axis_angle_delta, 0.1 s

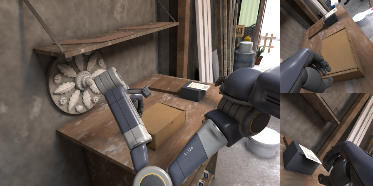R 521 -142 92, 75 7 -66, 66 5 75, 31, tips 15 24 125, 21 70 125, 4 70 125, -12 71 121, -28 73 109. L 379 398 151, 6 -7 -100, -68 72 -9, 14, tips 15 -33 124, 21 -61 125, 4 -61 125, -13 -62 122, -27 -64 109. Base. Camera -240 627 559, 84 -33 -42, -39 -92 -6

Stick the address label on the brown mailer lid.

right position: 0.5 -1.4 -0.7; rotation: -0.02 -0.99 -0.17 3.0; gripper: 3.1; thumb: 0.0 0.0 -0.1; index: 0.0 0.0 0.0; middle: 0.0 0.0 0.0; ring: 0.0 -0.1 0.0; little: 0.0 0.0 0.0
left position: -1.3 2.6 0.0; rotation: 0.18 0.02 0.98 2.5; gripper: 1.3; thumb: 0.0 0.0 0.1; index: 0.0 0.0 0.0; middle: 0.0 0.0 0.0; ring: 0.0 0.0 0.0; little: 0.0 0.0 0.0
